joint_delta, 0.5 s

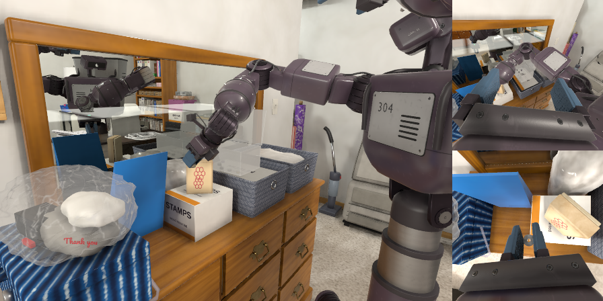R joints 93 53 -102 104 -127 77 115, 651 -212 284, 56 -37 -74, -55 -83 0, 19. L joints 85 56 -22 140 82 -48 -138, 307 0 710, 21 -97 -11, -97 -20 -11, 94. Torso joints 315. Camera 610 611 518, -8 -97 -24, -100 8 2

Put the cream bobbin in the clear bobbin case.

R532647494578592581536481 L502500500499501499500500 T499
